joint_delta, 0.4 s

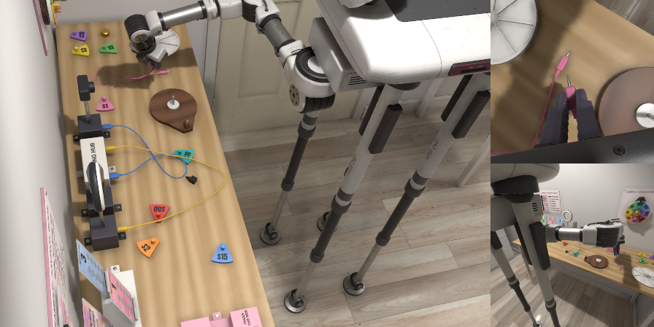R joints 86 96 -100 91 -99 98 -39, 593 -422 101, -28 -26 -92, -69 72 0, 11. Torso joints 656. Camera 837 941 1408, -26 -55 -79, -95 28 11

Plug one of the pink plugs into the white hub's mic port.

R482512503629458459384489 T499
